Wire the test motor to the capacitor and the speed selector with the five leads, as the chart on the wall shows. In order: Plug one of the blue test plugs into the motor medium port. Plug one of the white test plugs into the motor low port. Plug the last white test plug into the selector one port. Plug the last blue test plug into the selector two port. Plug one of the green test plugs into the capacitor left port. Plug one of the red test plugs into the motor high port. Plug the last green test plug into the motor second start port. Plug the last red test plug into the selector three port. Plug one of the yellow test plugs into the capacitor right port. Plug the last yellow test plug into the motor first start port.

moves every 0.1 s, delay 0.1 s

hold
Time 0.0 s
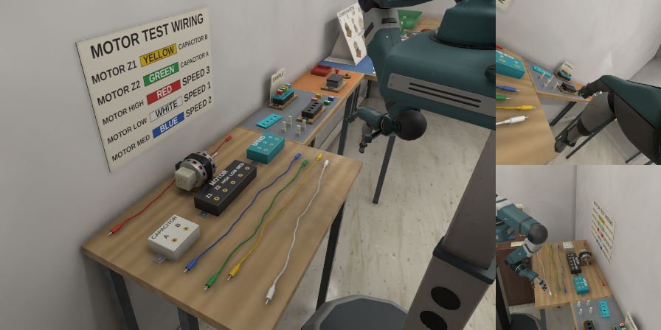C533 R583630496486588545482453586096t515488623i521606624m504606625e584534509

R500499500
Re500499502
R500500501e499500502
R500501501e499501502
hold
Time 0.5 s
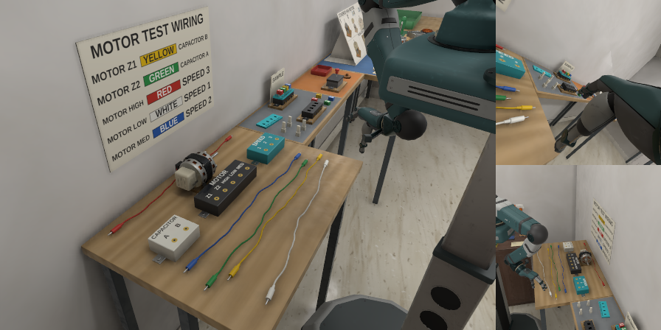C533 R583630497486588545482453586096t515488623i521606624m504606625e584534510

hold
hold
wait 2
Ri499500500m500493500
Ri497500500m500467494
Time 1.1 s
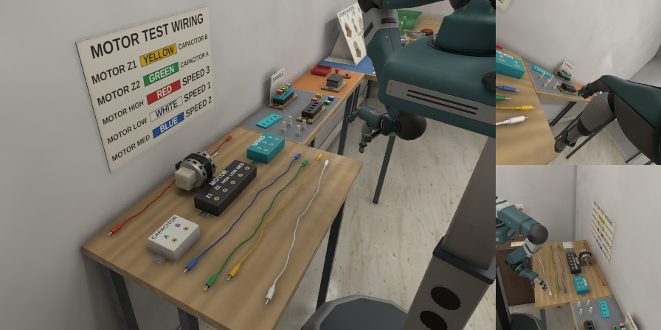C533 R583630497486588545482453586096t515488623i521606624m504606625e584534510

Ri495500500m501444473
Ri495500500m502448456
Rm502470459
hold
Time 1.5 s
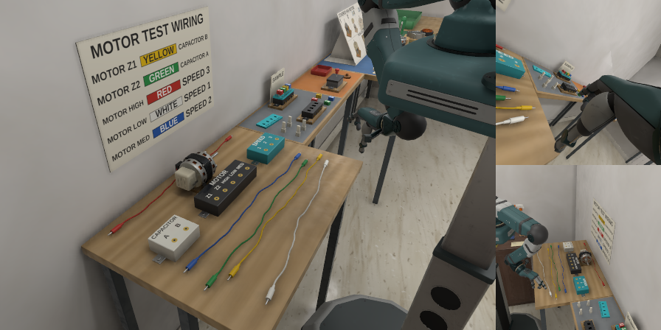C533 R583630497486588545482453586073t515488623i516605624m505548592e584534510

Rm500498492
Rm500499495
hold
hold
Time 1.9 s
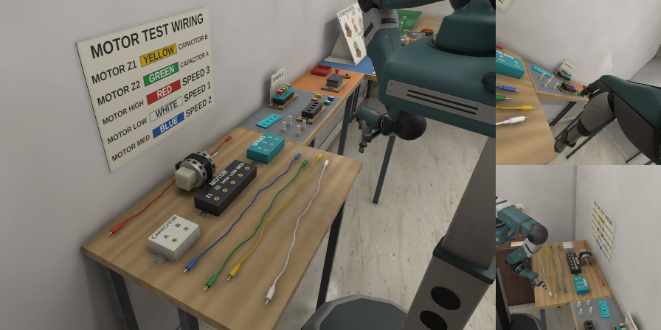C533 R583630497486588545482453586072t515488623i515605624m506543576e584534510

hold
R497500500499499500500t500501501i500498501
R485503502498496502500t500512502i500490502
R471505503496492504500t500513501
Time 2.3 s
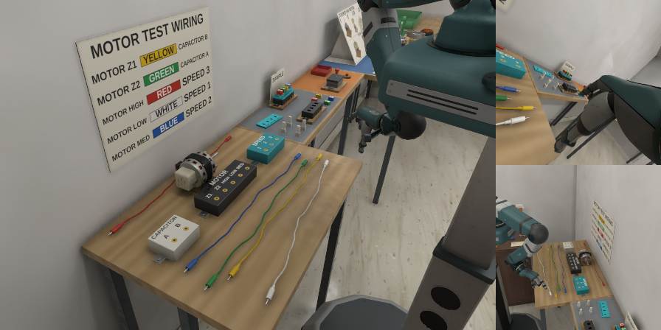C533 R580631497484588544480454586068t515489623i515603625m506543575e581533509

R460507503495489505500t500513501
R453506502494488506500i500496500
R447506498492487506500i500496500
R441505493491486506500t500495498
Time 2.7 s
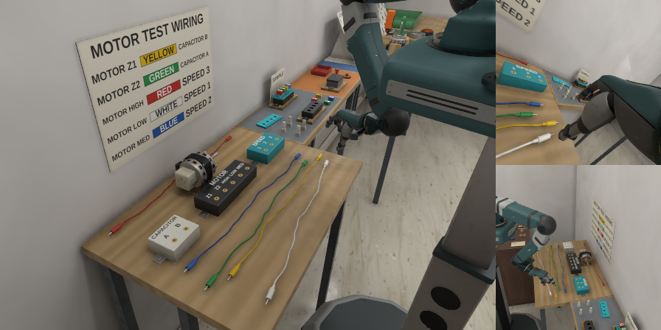C533 R561634497470590531469460586050t515503625i515593626m506543575e563527503

R438503487491485505500t500497500i499500500
R438502482491486504500t500505500i500495500m500500498
R439501477491486504500t500501500i500501500m500500499
R441499472491487503500t500508500i500493500m500500499
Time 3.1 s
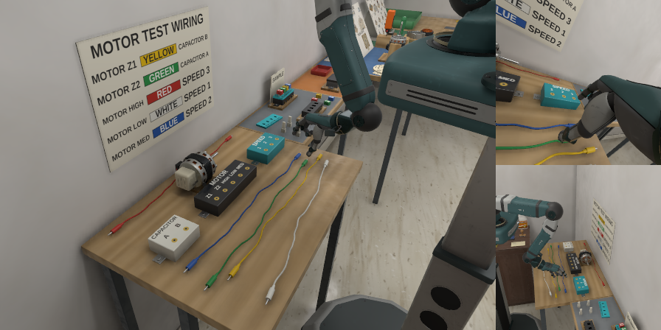C533 R534635489460591512454468583047t515504625i515590626m506543574e544518489

R443497467491487502500t500498500i500502500m500500501
R445497464491487501500
R449496459491488501500
R452494456491489501500
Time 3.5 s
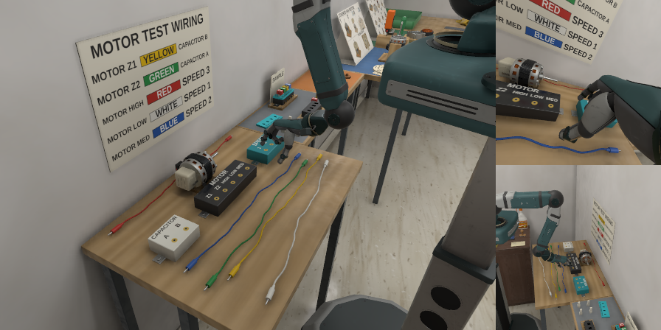C533 R511634473458590493439478576050t515503625i515591626m506543574e530510470

R455493452492489500500
R458493449492489499500
R463492447492489499500
R466491444493489498500
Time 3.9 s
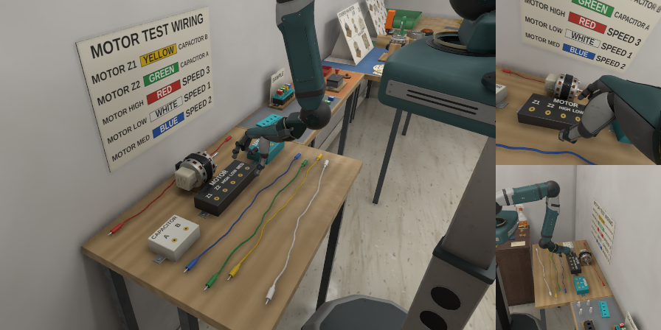C533 R494631451462589475427487568050t515502625i515592626m506543574e523502451

R469490442493490498500
R474490440493490498500
R478489439494490497500
R481488438494491497500
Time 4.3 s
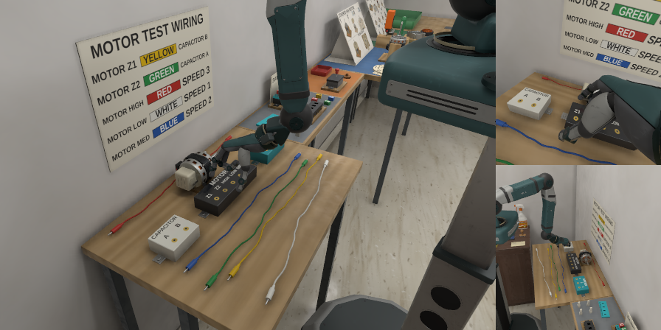C533 R483627426470587462418496557050t515502625i515592626m506543574e522496432

R485488437494491497500
R489490437494491496500
R492502441495492496500
R495516449496493497500
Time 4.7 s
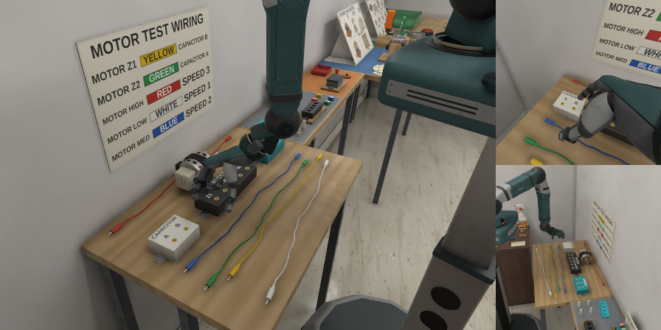C533 R478624400480585452411505546050t515502625i515592626m506543574e524492416

R498530468
R500537486499498500500
R502536497
R503528500
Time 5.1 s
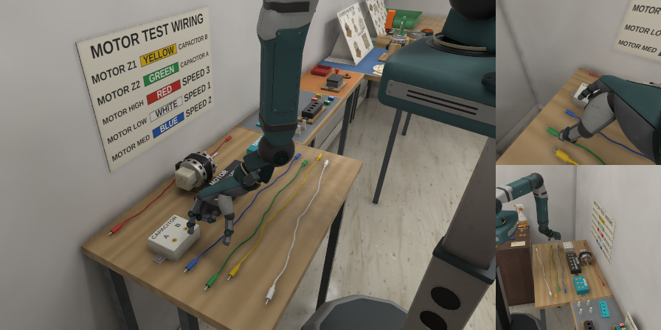C533 R478638391483585449409507542050t515502625i515592626m506543574e522506410

R502516501
hold
R501500501
hold
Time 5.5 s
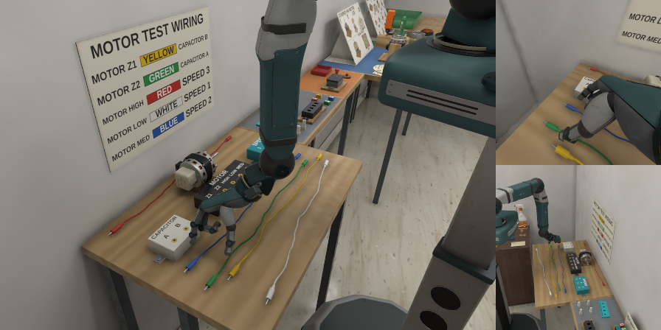C533 R478642391483584449409507542050t515502625i515592626m506543574e521510410

hold
R500500500
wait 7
R495506498
R489511496
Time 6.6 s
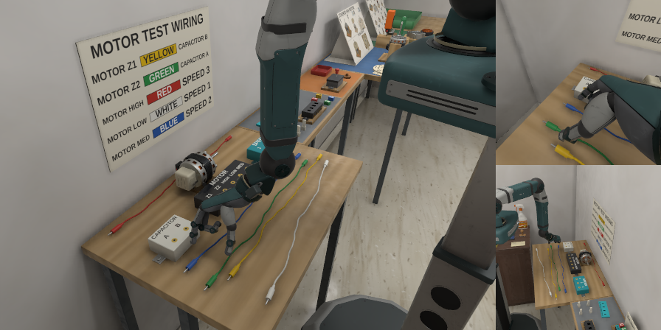C533 R478643391483584449409507542050t515502625i515592626m506543574e521511410

R488514495500499500500
R489515495
R493517497
R498518499
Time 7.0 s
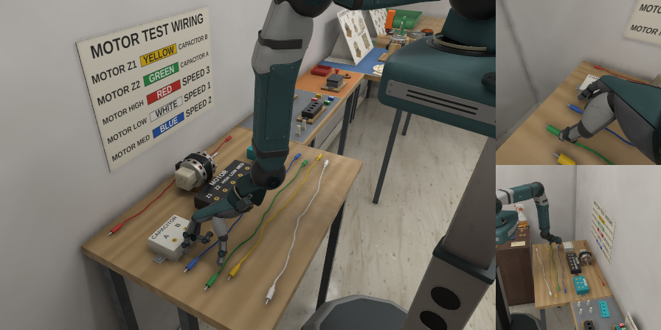C533 R473650388484585449409507541050t515502625i515592626m506543574e521518409

R503515498500499500500
R508510496
R513505493500498500500
R514501491500497500500
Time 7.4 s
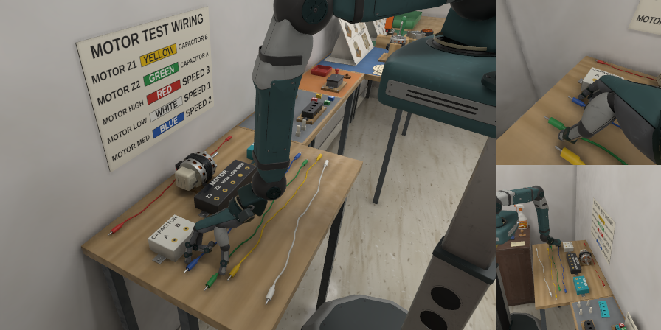C533 R476655387485585449408507539050t515502625i515592626m506543574e522522407

R510500494
hold
hold
hold
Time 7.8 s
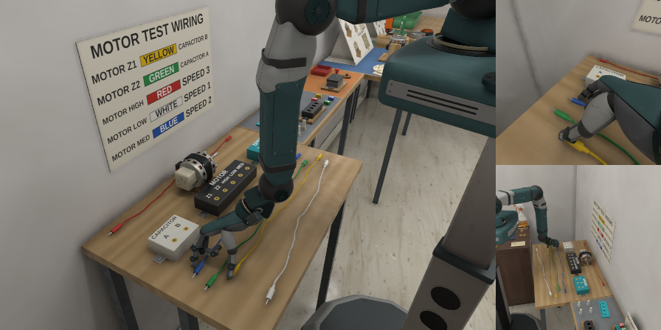C533 R479655385486585449408507538050t515502625i515592626m506543574e522522406

hold
R498493502501500500500t500504497i500494493
R495487507502500501500t500508491i500490487
R492490515504499501500t500511484i501488482
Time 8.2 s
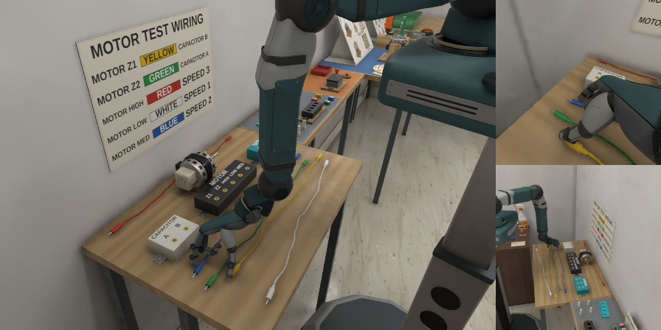C533 R478652386485585450408506538042t516507622i515584620m506543574e522520407

R490497522507497501500t500510485i501490488
R490502522508497502500t501510489i501490494
R492504519506497501500t501511495i501490499
R496503511t501513498i501491499
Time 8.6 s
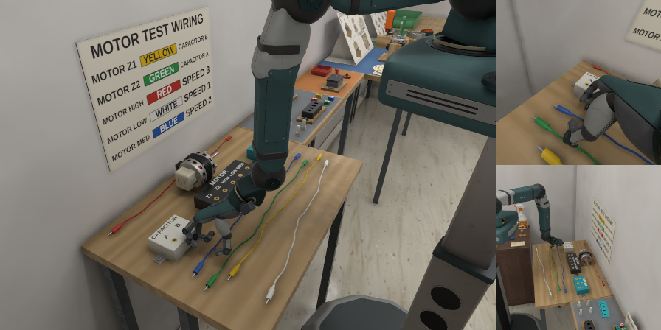C533 R474652395485589458406501534023t516520607i517571608m506543574e520519412

R498500504501500500500t500506498i500497498m500500499
Rt500499500i500496500m500501500
R500500501t501502500i500499500
Rt500501499i501492498m500500498
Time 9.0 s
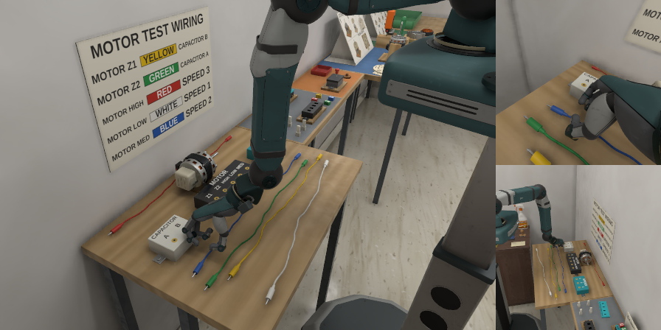C533 R473653396485590459406501534015t517525606i517566608m506544574e520519413

Rt500501500i500497500m500499500
Rt500503500m500500501
Rt501505499i501497499m501500500
Rt501503501i500501501m500501501
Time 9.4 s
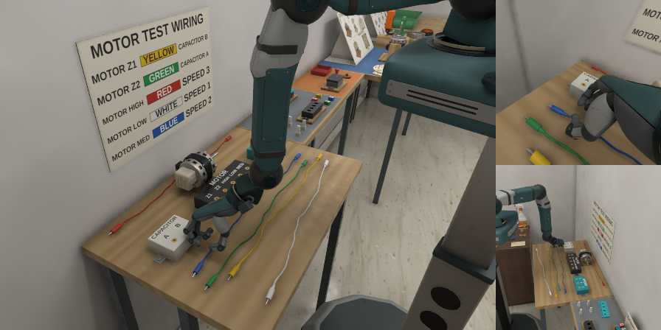C533 R473653396485590459406501534009t517529606i518563607m506543574e520519413

Rt501503499i501496499m500500499
Rt500500501i499502501m500500501
hold
Rm500500501
hold
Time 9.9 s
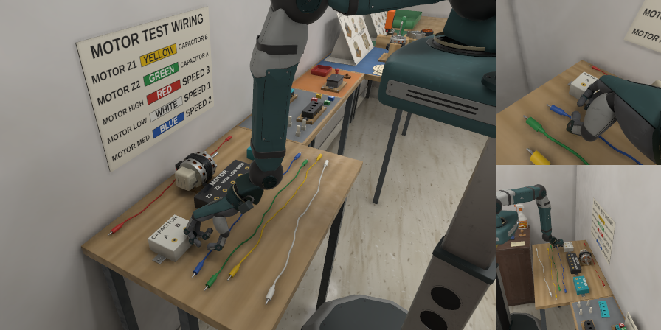C533 R473653396485590459406501534007t518531606i518563607m507543574e520519413

R498503494500498500500
R494508484500496500500
R493513479500496500500
R495515482500497500500
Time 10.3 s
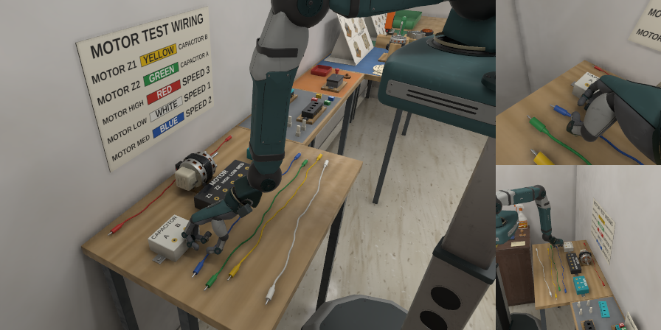C533 R472655392487590458405500531008t518531606i518563607m506543574e521523410

R497513489500498501500
R498512496
R499509499
R500504499500500500500
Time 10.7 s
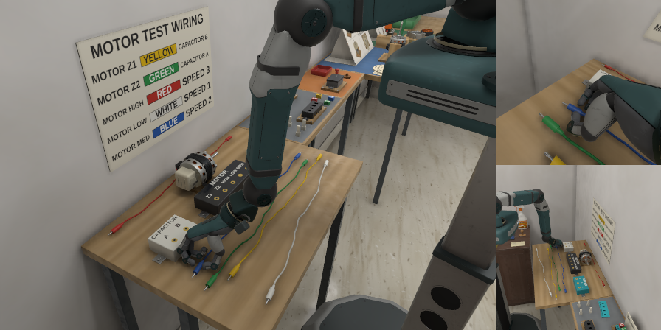C533 R471661388487590458404500529007t518531606i518563607m506543574e522528409

hold
Rt500499501
hold
Rt500504501i501496501
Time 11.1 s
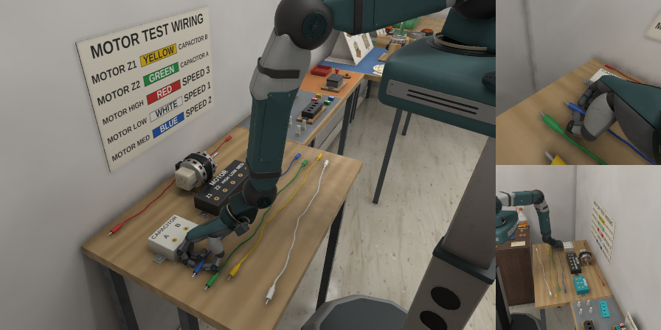C533 R471661388487590458404500529007t518531606i518563607m506543574e522529409

hold
R500502500i501495500
Rt499503500i500495500
Ri500495500
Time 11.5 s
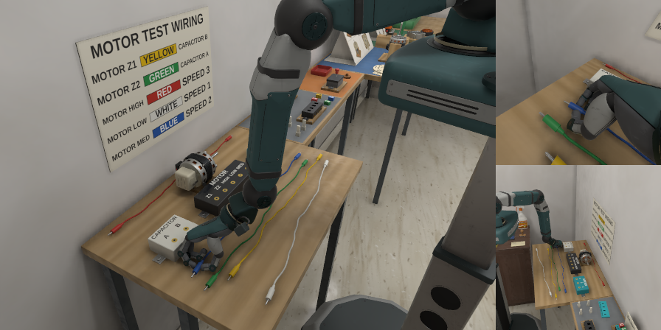C533 R471661388487590458404500529002t518534606i519559608m506543574e522528409

Rt500499499i500499499
Rt500502498i501497498m500500497
Rt500505497i501495497
Rm500500497
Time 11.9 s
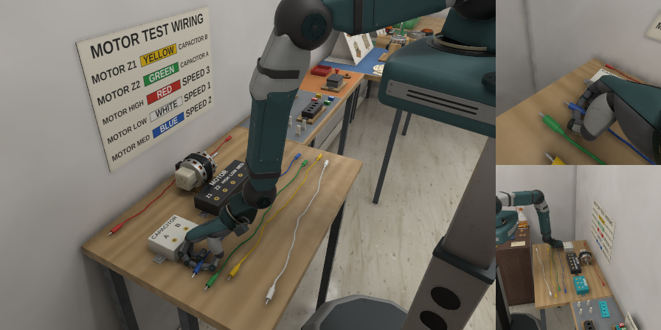C533 R470661388487590458404500529001t518534605i519557607m506544572e522529409

Rt500506498i501494498m500500497
Rt500506498m500500497
Rm500500497
Rt500507498m500500497
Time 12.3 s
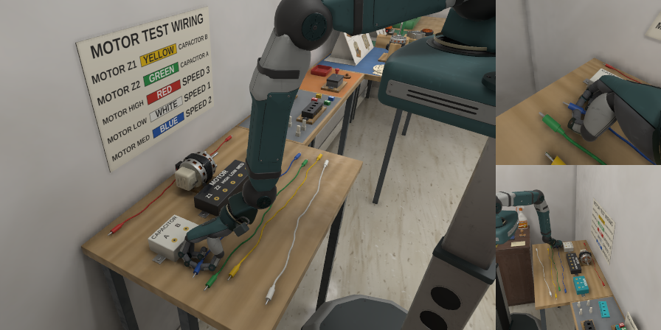C533 R470661388487590458404500529000t518535605i519556607m506544569e522529409

R501497500t501510495i501491495m500500497
R501491500t501512494i502489494m500500497
R501482502502498501500t501510495i501490494m500500497
R502474506504496502500t501506497i500493496m500500497
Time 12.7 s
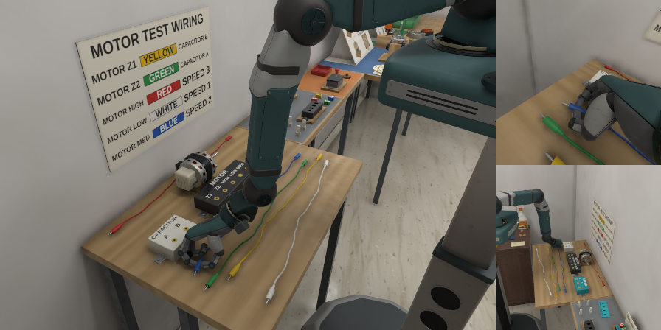C533 R471657388487590459404499528000t517535606i524556608m506544565e521525409

R505468511508493504500t502505498i496494497m500501498
R508463517513489507500t502506497
R512463524517487509500t501507497i501493497m500501499
R515467531520486510500t501509496i501492496
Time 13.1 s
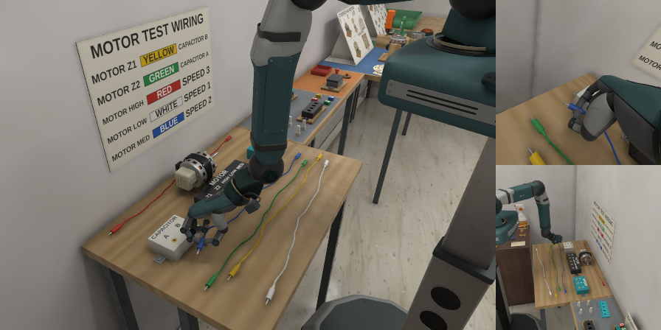C533 R474642396483595473402486512000t518535606i519556608m506545563e521510412

R519475538523486511500t501510495i502490495
R523485543524487511500t501511494i502489493
R525493547525489510500t502512494i503488493
R526498550526491509500
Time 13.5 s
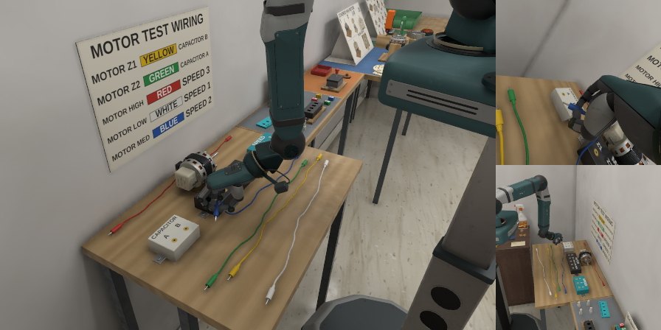C533 R482634415470595502406470486000t518536606i518556608m506545563e520504421

R527500552528492508500
R527500552528493507500
R526500552528495506500
R526501551529496504500
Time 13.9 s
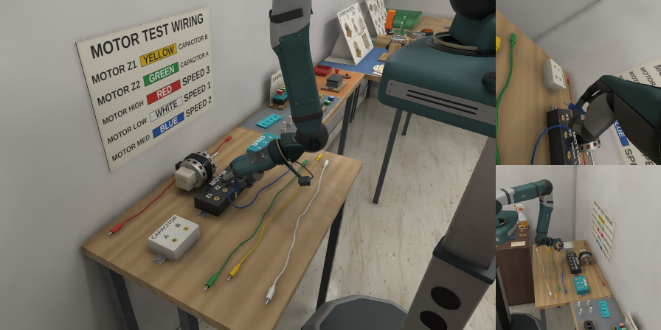C533 R493633438458583535412470464000t518536606i519556608m506545563e519510435

R523501551529497503500
R519501552530498502500
R513500552529499501500
R505500550528500500500
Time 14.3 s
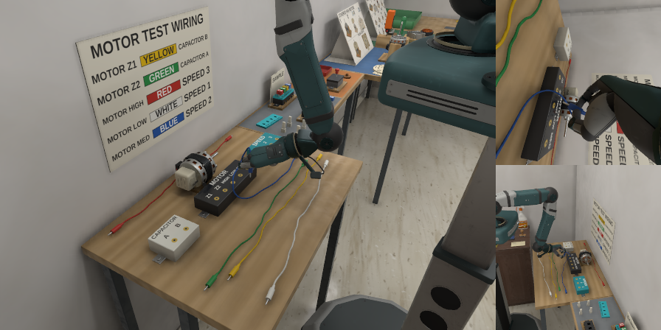C533 R500633460453560565414486451000t518536606i519556608m506545563e521518449

R498503545524500499500
R494509538519501498500
R493514527513501498500
R493515515
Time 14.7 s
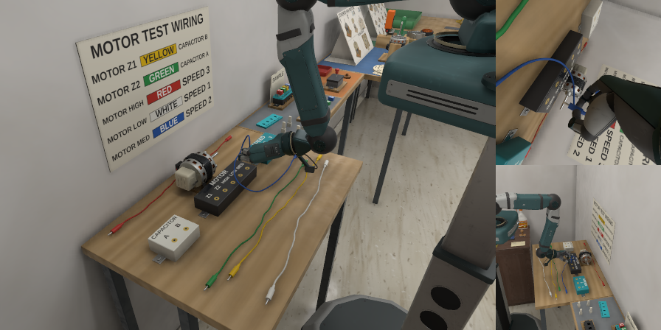C533 R498635477454539580414502450000t518536606i519556608m506545563e525525458

R496512506
R499506502t501510495i502490494
R499501500500500500500t501506497i501493496
R500500500t501505498i501495497
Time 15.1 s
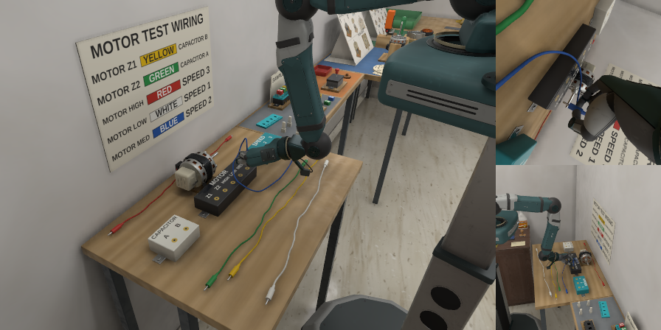C533 R496639478455538581413503450000t518536606i519556608m506545563e525528459

hold
hold
hold
R500503499
R500506498499500501500
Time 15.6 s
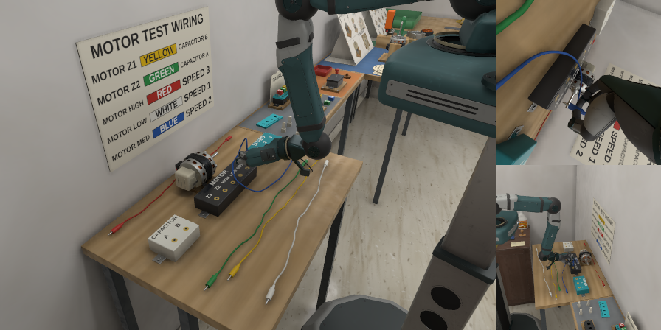C533 R496639478455538581413503450000t518535606i519556608m506545563e525528459

R501506498
R501505499
R500504500
R500504500
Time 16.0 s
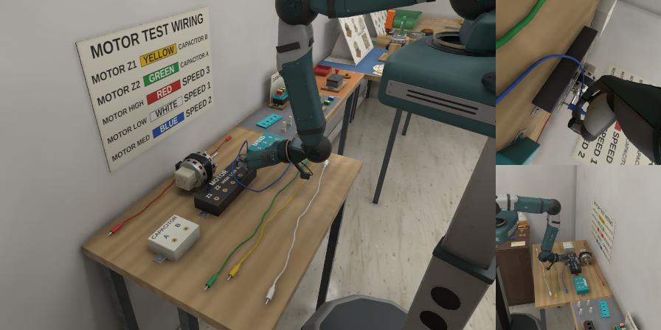C533 R497641478454539580413502450000t518535606i519556608m506545563e525531459

R500504500
R500504500
hold
hold
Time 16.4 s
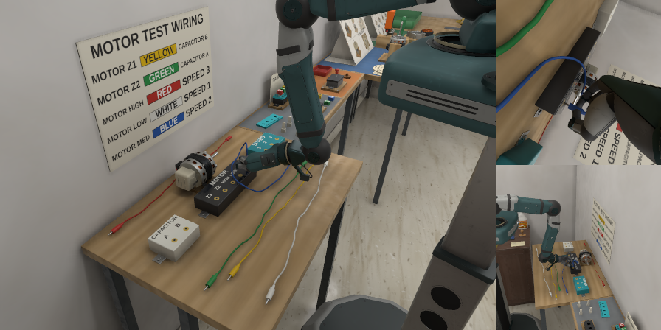C533 R497643478454539580413502450000t518535606i519556608m506545563e526532459

Rt501506497i501493496
Rt501508496i502492495
Rt501511495i502489494
R500501501t502515492i503486490
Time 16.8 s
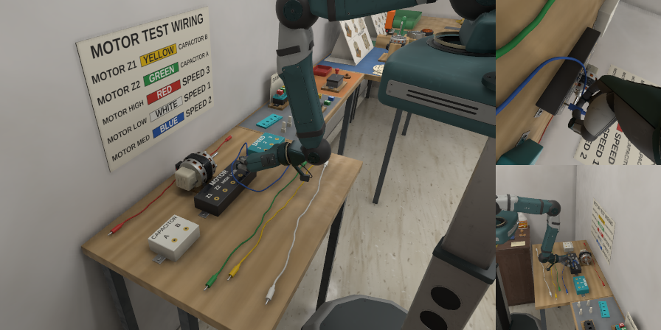C533 R497643478454539580413502450000t518535606i519556608m506545563e526532459

R500502501t502514493i503486491
R501503501t502512494i503488492
R501504500t502513493i503487491
R501504500t502515492i503485490
